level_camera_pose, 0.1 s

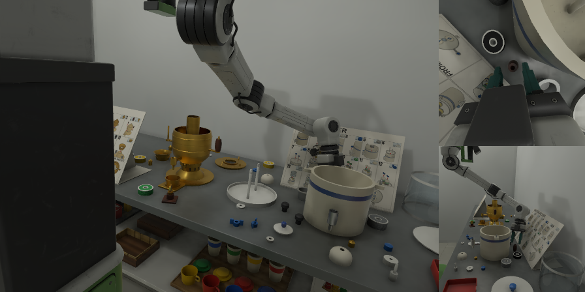R 466 399 949, 19 94 -29, -84 0 -54, 42. Base. Camera 469, 2 28 96, 100 -9 0
R617600487519594471416500446042 B500500500

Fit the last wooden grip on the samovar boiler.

R617605486518594472416500446042
